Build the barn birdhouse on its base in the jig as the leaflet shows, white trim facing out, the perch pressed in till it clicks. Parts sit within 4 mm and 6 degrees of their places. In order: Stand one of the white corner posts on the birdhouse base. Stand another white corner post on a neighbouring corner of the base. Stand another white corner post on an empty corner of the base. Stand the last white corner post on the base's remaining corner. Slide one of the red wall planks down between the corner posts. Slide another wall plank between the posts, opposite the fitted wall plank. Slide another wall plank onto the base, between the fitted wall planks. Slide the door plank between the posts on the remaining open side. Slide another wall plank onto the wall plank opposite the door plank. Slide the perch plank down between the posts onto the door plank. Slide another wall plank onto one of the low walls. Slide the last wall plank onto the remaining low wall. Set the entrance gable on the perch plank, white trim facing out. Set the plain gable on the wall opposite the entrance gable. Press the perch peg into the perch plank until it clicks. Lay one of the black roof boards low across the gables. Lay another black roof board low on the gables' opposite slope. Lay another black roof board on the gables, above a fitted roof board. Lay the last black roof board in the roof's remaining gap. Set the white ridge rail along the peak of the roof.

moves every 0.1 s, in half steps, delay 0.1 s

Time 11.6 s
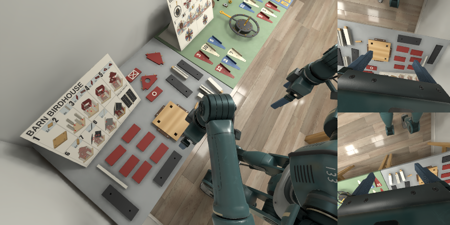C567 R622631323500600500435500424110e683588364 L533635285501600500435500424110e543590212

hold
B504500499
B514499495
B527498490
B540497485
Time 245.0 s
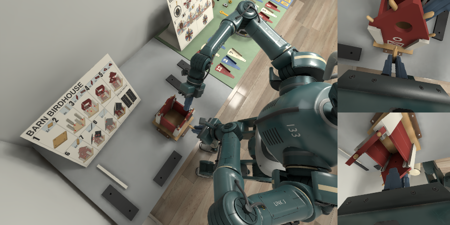C567 R538671322489583445581539543000e592613409 L549685304461587530561500579011e543596231

hold
hold
hold
R497510496 L496500503
R493520489 L493500505
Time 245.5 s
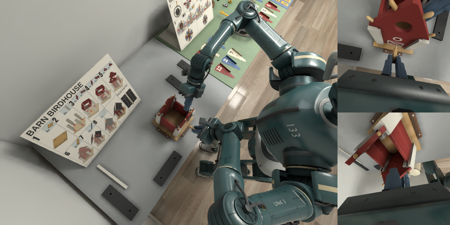C567 R538671322489583446581539543000e592613409 L549685304461587530561500579011e543596231

R490530483 L491500507
R488536480 L487500508
R491540479 L487500508
R490538481 L489500507500498500500
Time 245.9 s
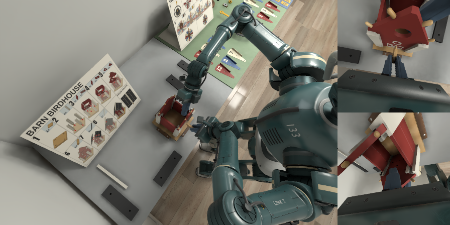C567 R536678318489583445581539543000e588615406 L547685305461587530561500579011e543597231

R494528483 L493498505
R498516488 L496498503
R501508494 L496500503
L496500503
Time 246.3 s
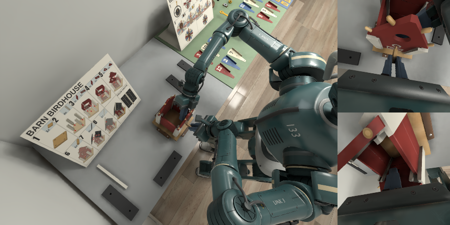C567 R535683315489583446581539543000e585618403 L545685306460587530560500580011e543597232

R502500498 L495500505
R504500497 L493500505
R507500495 L491500507
R509500493 L489500507
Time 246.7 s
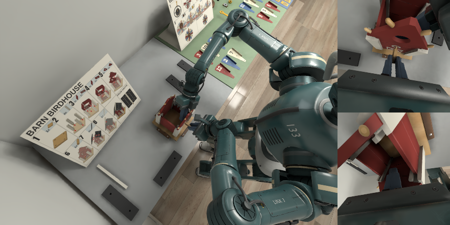C567 R536683315489583446581539543000e585618403 L545685307461587529560500580011e543597232

R509500493 L489500509
R509500493 L487500510
Re498496498
hold
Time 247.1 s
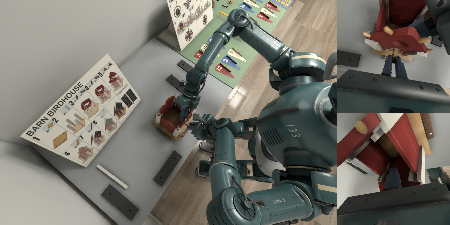C567 R536683315488583446581539543000e585618403 L543685308461587529560500580011e543597233

R504500497 L496500503
R500500500 L498500500e502496502
R498500502 L500500500
R498498504
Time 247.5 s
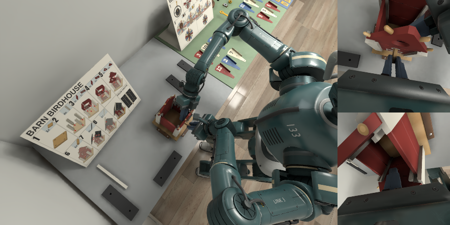C567 R536683315489583446581539543000e585617403 L543685308461587530560500580011e543596233

R499486510 L502500498
R504472519
R509458525 L502500498
R515450526 L502500498
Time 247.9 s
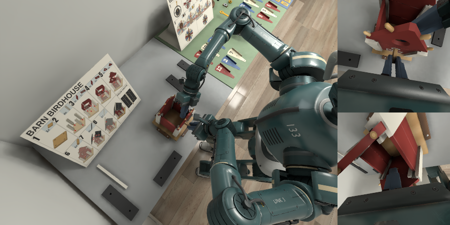C567 R536679318489583446581539543000e587616404 L544685308460587530560500580011e543596233

R511456522 L502500498
R508470515
R505486509
hold
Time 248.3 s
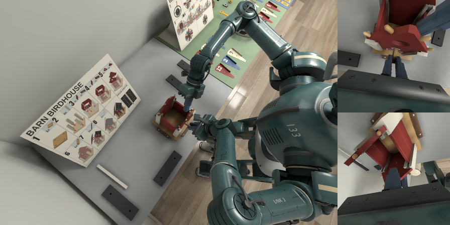C567 R538671322489583446581539543000e592613409 L544685307460587530560500580011e543596233

R500500500
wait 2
L498500502
hold
L498500502
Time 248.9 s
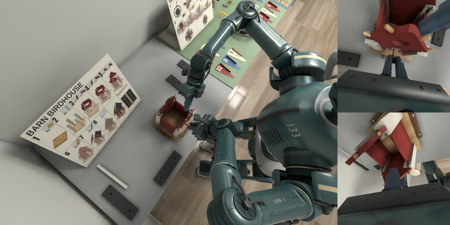C567 R538671322489583446581539543000e592613409 L544685308460587530560500580011e543596233

L500500502500500500513
L500500500
hold
hold
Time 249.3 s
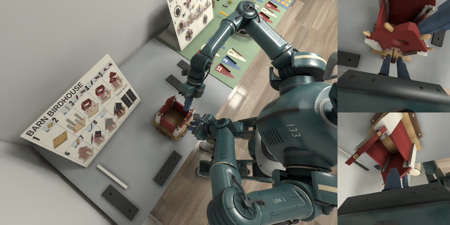C567 R538671322489583446581539543000e592613409 L544685308460587530560500580023e543596233

L500498500
L504492499
L509484495
L511476491
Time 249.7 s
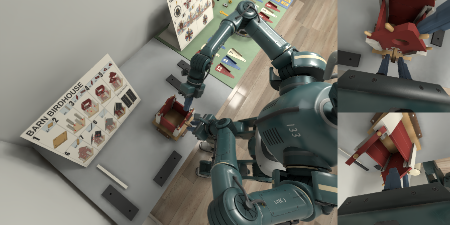C567 R538671322489583446581539543000e592613409 L544684307460587530560500580024e543596233

L511472489
L511474491
L509480493
L507486495e508484497
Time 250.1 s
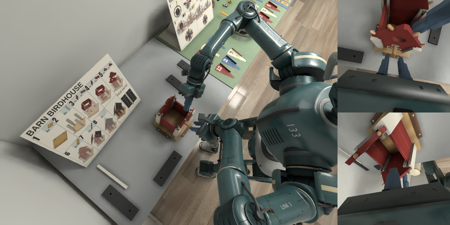C567 R538671322489583446581539543000e592613409 L547678306460587530560500580024e545592230

hold
L500498500
hold
hold
hold
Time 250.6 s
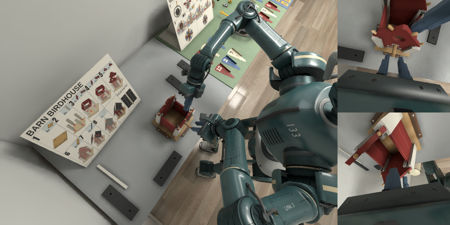C567 R538671322489583446581539543000e592613409 L547677305460587530560500580024e546590229

hold
R507494527504498499540
R515490556510496499540
R526496580516492500540
R535506593520490500540e552488533
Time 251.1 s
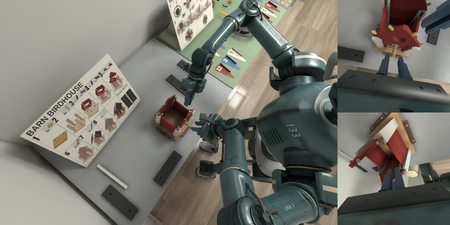C567 R541669331490586450580536547013e595612411 L547677305460587530560500580024e546590229

R536516599522490499540
R536524599522488499537
R530530602522488499500
R523532604524490499500
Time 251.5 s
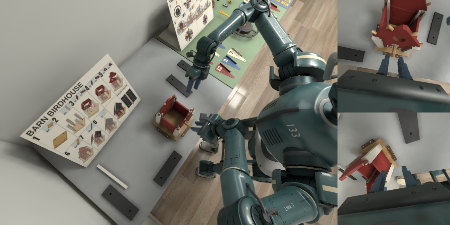C567 R548673352494593463576528559049e607611419 L547677305460587530560500580024e546590229

R517534603524490499500
R513536602524490499500e531504512
R511540602525490497500e529506512
R511540602523490497500e525508509
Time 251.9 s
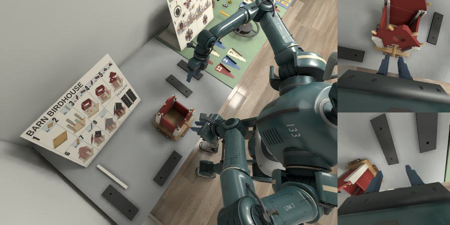C567 R552681375497598480571516569063e616613423 L547677305460587530560500580024e546590229

R514542600521490497500
R514538596518492498500
R512530582516494498500
R510522564512494498500
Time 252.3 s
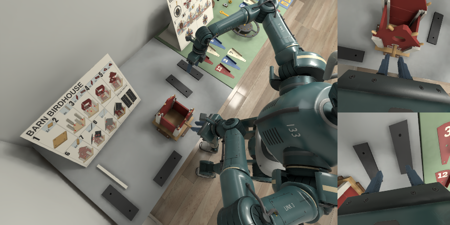C567 R555690396500600495566504575063e622616425 L547677305460587530560500580024e546590229

R507514541
R505508525504500500500
R503502510
hold
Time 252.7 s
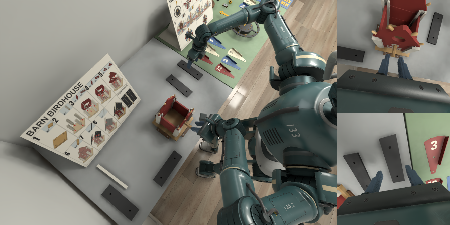C567 R556692405500600499564500577063e625617426 L547677305460587530560500580024e546590229

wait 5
R498500500
hold
hold
hold
R500512500
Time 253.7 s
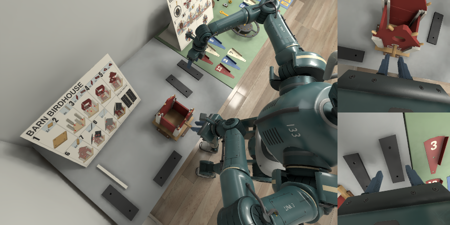C567 R556692405500600500564500576063e625617426 L547677305460587530560500580024e546590229

R500524500
R500538500500498500500
R500546500
R498542500
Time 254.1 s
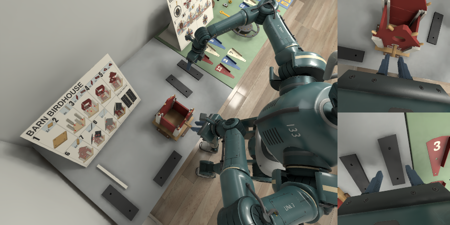C567 R556697405500600500564500577063e624619426 L547677305460587530560500580024e546590229

R498532500e486502496
R500522500
R500514500
R500508500
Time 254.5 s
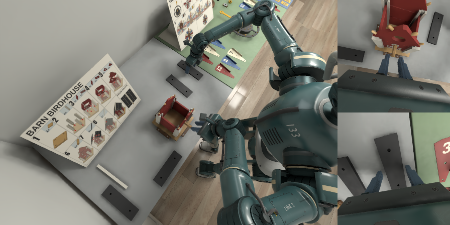C567 R556705405500600499564500577063e622620425 L547677305460587530560500580024e546590229

R500504500
hold
hold
R500500500500500500460
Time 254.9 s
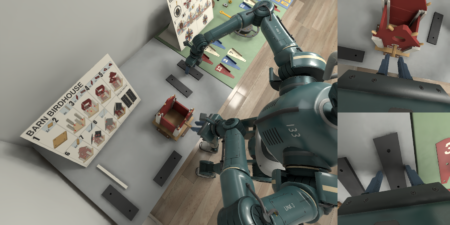C567 R556706405500600499564500577063e621620425 L547677305460587530560500580024e546590229

R500500500500500500460
R500500500500500500460
R500500500500500500460
R500500500500500500490
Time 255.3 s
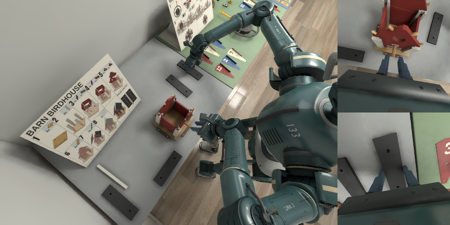C567 R556706405500600500564500577050e621620425 L547677305460587530560500580024e546590229

R500500500500500500490
R500500500500500500490
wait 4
R500486500 L487494478498502498539
R500472498 L471488454495502493500
R498456488498500502500 L458486434493502491500e527488417
R493448475493500505500 L445486427491502489500e532498409
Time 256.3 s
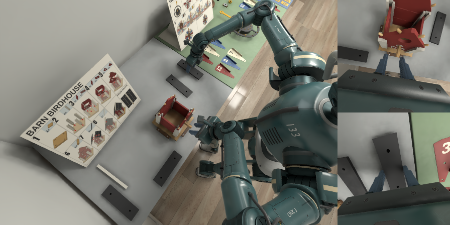C567 R556703404500600499564500577050e622620425 L544676300463588529561500579036e548589222

R485452442484500512500 L435488427491502489500e527522411
R477458408476498517500 L426494430489502489500e521530426
R473458396473498521500 L422502434487502488500e513536447
R474454398473498521500 L421508438487502488500e505542462
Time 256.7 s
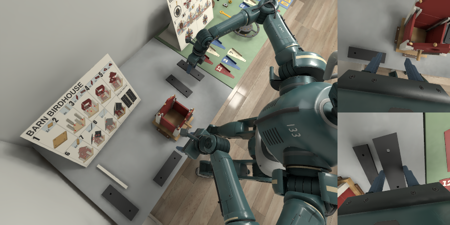C567 R553693392492599489563514576050e624617426 L530673284471593523562500579063e554593203

R474448400473498521500 L421512440489502489500
R474444400473500523500 L419514441491502489500
R476446400473500523500 L416514443493500491500
R478448401473498521500e484494496 L416514445493500495500
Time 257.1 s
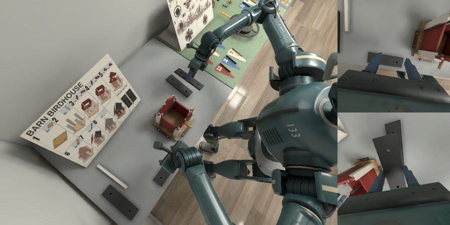C567 R547681370476592469558539572050e623617425 L513676270480597516563500578063e554600197

R476456398473498521500e475492493 L416514443494500497500
R476464398473498521500e471496492 L419516441496498498500
R481474411476498517500e469502490 L421518438498498498500
R483484429480498514500e471504490 L425520436
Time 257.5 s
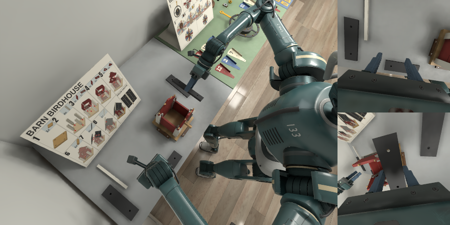C567 R542671347463579452549561562050e617616424 L495679257485598513562500578063e552605198

R488492454487498508500 L432524431
R493496475493500505500 L437526426500498502500
R497498490 L443528420
L447528421500498502500
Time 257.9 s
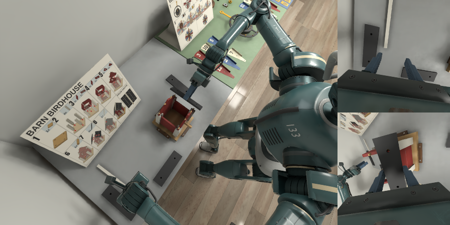C567 R539669336458571443544571555050e612616422 L479685242485598512562500579063e550611199

L458526432
L468522448500498502500
L480514465
L488506480
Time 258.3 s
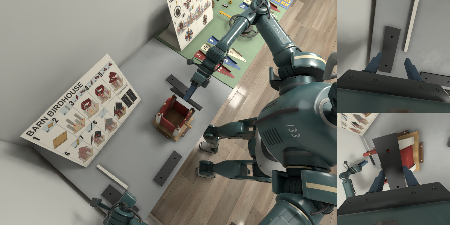C567 R540669336458571443544571555050e612616422 L470690227484598512561500579063e548617200

L495502491
hold
hold
hold
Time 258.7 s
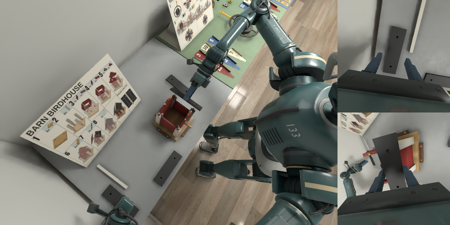C567 R540669336458571443544571555050e612616422 L469691224484598512561500580063e548619201

hold
R498502498
R497506496
R495508493
R495508493
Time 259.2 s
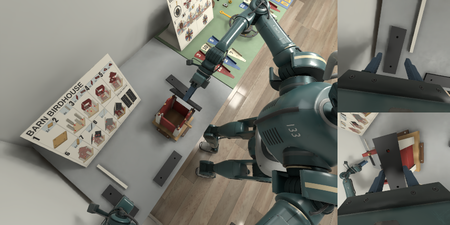C567 R539670335458571443544571555050e611616421 L469691224484598512561500580063e548619201

R495508493498500502500
R495506495
R497504496500500500500
R499504496
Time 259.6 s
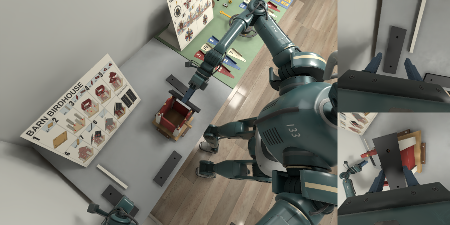C567 R538671334457570443544571555050e610617421 L469691224484598512561500580063e548619201

R498504498
R496504498
R496504498
R498504498
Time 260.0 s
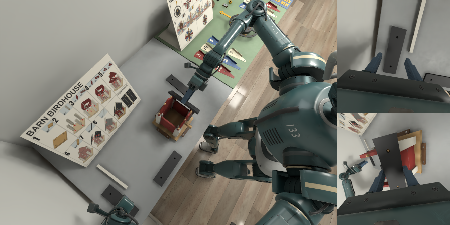C567 R537672333458570443544571555050e609617420 L469691224484598512561500580063e548619201

R498504498
R498502498
hold
R500500498
hold
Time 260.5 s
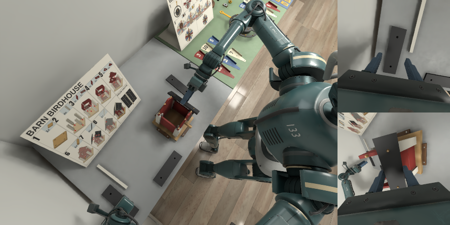C567 R537673333457570443544571555050e608618420 L469691224484598512561500580063e548619201

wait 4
R500500500500500500510
R500500500500500500508
hold
hold
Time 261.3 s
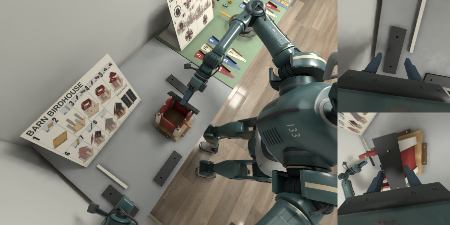C567 R537673333457570443544571555058e608618420 L469691224484598512561500580063e548619201

R502498502
R505492507
R509486511
R510484513
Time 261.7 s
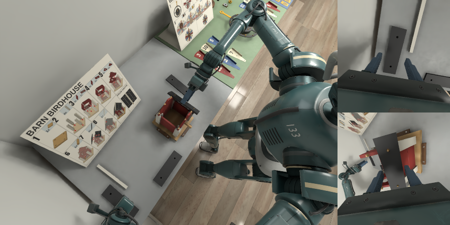C567 R538672333457570443544571555058e609617420 L469691224484598512561500580063e548619201

R509486511
R505492507
R502496502
hold
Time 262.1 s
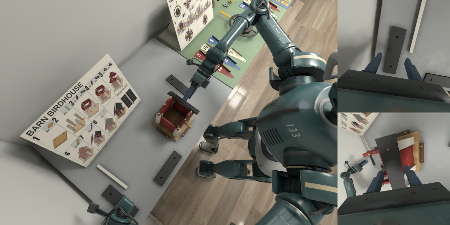C567 R539669336457570443544571555058e612617422 L469691224484598512561500580063e548619201

R500500500
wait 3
L500512502
L500524502
L498538502
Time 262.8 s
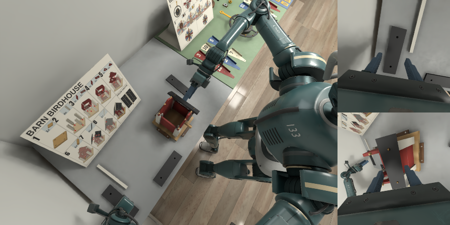C567 R539669336457570443544571555058e612617422 L469692224484598512560500580063e548619201

L496546503
L496544503
L498534502
L500522502
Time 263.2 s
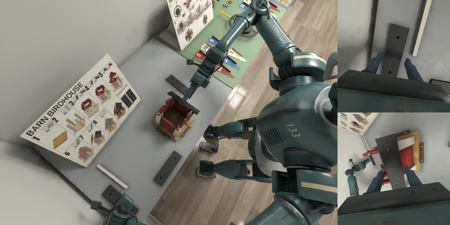C567 R539669336457570443544571555058e612617422 L468701225484598512561500580063e546624203

L500512502
L500508500
hold
L498502500
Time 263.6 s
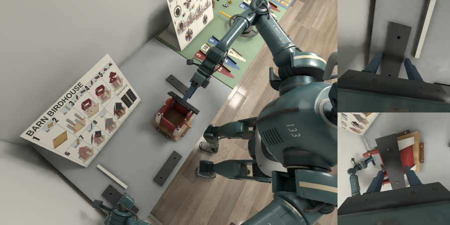C567 R539669336457570443544571555058e612617422 L468705225484598512561500580063e546626204

L500500500500500500460
L500500500500500500460
L500500500500500500460
L500500500500500500460
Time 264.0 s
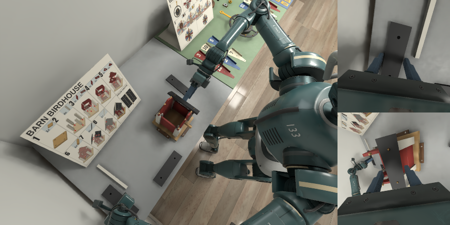C567 R539669336457570443544571555058e612617422 L468705225484598512561500580051e546626204

L500500500500500500490
L500500500500500500490
L500500500500500500490
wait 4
R508496515507500495505 L500488500
R516492532512500487500 L500472502e500478496
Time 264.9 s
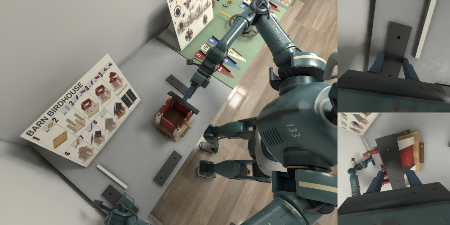C567 R539669336457570443544571555058e612617422 L468705225484598512561500580050e546626204

R516494546518502482500 L507454509502500498500
R511502554523502479500 L515448522505500495500
R501512555523504477500 L530456550511500491500
R491520555523504477500 L547466576520500486500
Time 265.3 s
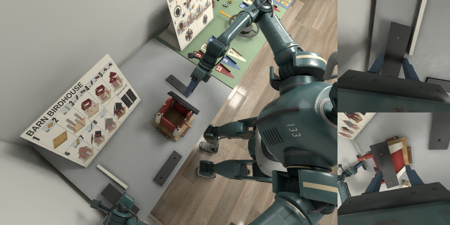C567 R542668345466582453552557563063e614614422 L469696227485598514560498580050e547620202

R487526555525504479500e472482484 L555470590522500485500
R487530555525504479500e472482484 L555470592520502484500
R489538557525506479500 L555472592520502484500
R491544557527504481500 L553472591520502484500e500490504
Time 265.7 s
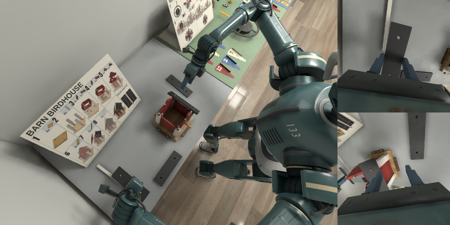C567 R540674357480593470562536570063e609610419 L480689246495596528560481578050e548617200

R493552558529502481500 L553470591520500484500e497492506
R495556558526502483500 L553468591522500485500e497494506
R496552548522502485500 L553468589522502485500
R498544534518500488500 L553468589522502485500
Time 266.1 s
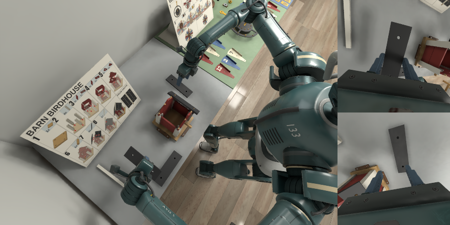C567 R538685370494599490567512573063e602611416 L492683266506590543556462573050e548615201

R498530520511500491500 L553466591522500485500
R499518512506500497500 L555466590522500483500
L555466590520500482500
L552468587520500484500e489500523
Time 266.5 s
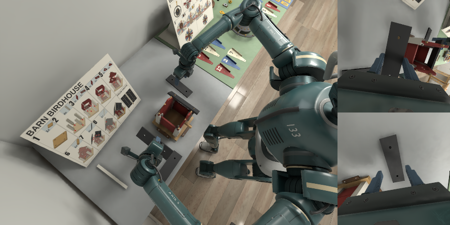C567 R538692376501600499568500574063e598612413 L504675286516581557551444565050e547616204

R500500500500500500500 L545474574518500486500
L535480557511500489500
L522488535507500493500
L514494520504500497500
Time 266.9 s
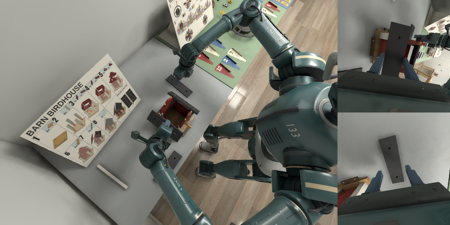C567 R538693376500600500568500574063e598613413 L513669303524571566544432558050e545616208

L505498509
hold
L500500500
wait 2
L502502502500500498500
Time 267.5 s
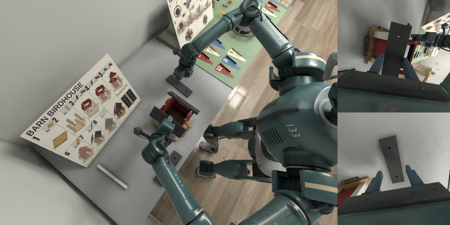C567 R538693376500600500568500574063e598613413 L515669306525570567543430556050e544617209

L503506504
L505510507
L505510507
L505508507
